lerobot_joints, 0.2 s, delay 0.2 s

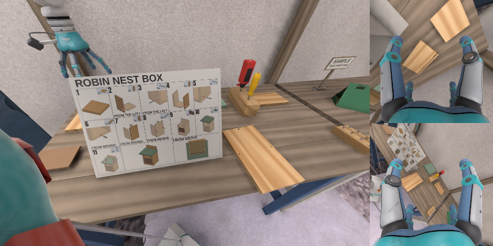R joints 37 66 17 104 -59 92 -110, 398 -326 1435, 27 85 -46, 94 -34 -6, 126, tips 0 -73 123, 72 0 123, 0 72 123, -72 0 123. L joints 55 105 -87 96 105 -56 -41, 319 615 1072, 0 0 -100, -77 64 0, 126, tips 0 73 123, 73 0 123, 0 -73 123, -73 0 123. Torso joints 643. Base. Head 35 42. Camera 144 48 1244, 61 43 -67, 57 -82 0
{"right_j1.pos": 36.9, "right_j2.pos": 65.6, "right_j3.pos": 17.4, "right_j4.pos": 104.0, "right_j5.pos": -58.5, "right_j6.pos": 91.6, "right_j7.pos": -110.4, "right_grip.pos": 100, "right_thumb_x.pos": 0.0, "right_thumb_y.pos": -72.6, "right_thumb_z.pos": 123.2, "right_index_x.pos": 72.4, "right_index_y.pos": 0.0, "right_index_z.pos": 123.3, "right_middle_x.pos": 0.0, "right_middle_y.pos": 72.4, "right_middle_z.pos": 123.3, "right_ring_x.pos": -72.4, "right_ring_y.pos": 0.0, "right_ring_z.pos": 123.3, "left_j1.pos": 54.8, "left_j2.pos": 104.6, "left_j3.pos": -87.1, "left_j4.pos": 96.2, "left_j5.pos": 104.8, "left_j6.pos": -56.4, "left_j7.pos": -40.6, "left_grip.pos": 100, "left_thumb_x.pos": 0.0, "left_thumb_y.pos": 72.5, "left_thumb_z.pos": 123.0, "left_index_x.pos": 72.7, "left_index_y.pos": 0.0, "left_index_z.pos": 123.2, "left_middle_x.pos": 0.0, "left_middle_y.pos": -72.9, "left_middle_z.pos": 122.9, "left_ring_x.pos": -73.0, "left_ring_y.pos": 0.0, "left_ring_z.pos": 122.9, "t1.pos": 643.3, "forward.pos": 0.0, "left.pos": 0.0, "turn_left.pos": 0.0, "pan.pos": 35.1, "tilt.pos": 42.2}

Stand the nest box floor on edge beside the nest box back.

{"right_j1.pos": 36.8, "right_j2.pos": 65.6, "right_j3.pos": 17.4, "right_j4.pos": 104.0, "right_j5.pos": -58.5, "right_j6.pos": 91.6, "right_j7.pos": -110.4, "right_grip.pos": 100, "right_thumb_x.pos": 0.0, "right_thumb_y.pos": -72.5, "right_thumb_z.pos": 123.2, "right_index_x.pos": 72.3, "right_index_y.pos": 0.0, "right_index_z.pos": 123.3, "right_middle_x.pos": 0.0, "right_middle_y.pos": 72.3, "right_middle_z.pos": 123.3, "right_ring_x.pos": -72.3, "right_ring_y.pos": 0.0, "right_ring_z.pos": 123.3, "left_j1.pos": 54.4, "left_j2.pos": 102.7, "left_j3.pos": -92.9, "left_j4.pos": 90.5, "left_j5.pos": 108.2, "left_j6.pos": -51.5, "left_j7.pos": -29.6, "left_grip.pos": 100, "left_thumb_x.pos": 0.0, "left_thumb_y.pos": 72.8, "left_thumb_z.pos": 122.6, "left_index_x.pos": 72.2, "left_index_y.pos": 0.0, "left_index_z.pos": 123.2, "left_middle_x.pos": 0.0, "left_middle_y.pos": -72.4, "left_middle_z.pos": 123.6, "left_ring_x.pos": -72.7, "left_ring_y.pos": 0.0, "left_ring_z.pos": 123.0, "t1.pos": 643.5, "forward.pos": -0.1, "left.pos": 0.0, "turn_left.pos": 0.0, "pan.pos": 35.0, "tilt.pos": 42.2}
